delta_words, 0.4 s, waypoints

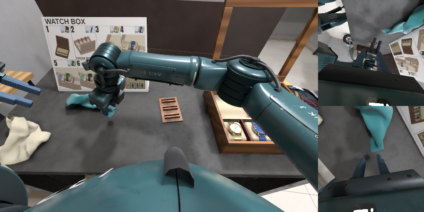R -177 364 310, -28 95 12, 39 0 92, 34. L -332 246 248, 76 64 8, -11 -1 99, 34. Base. Head 6 49. Camera 434, 0 75 66, 100 0 0

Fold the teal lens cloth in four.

R down 16 away 1 close 1 L right 0 E500500
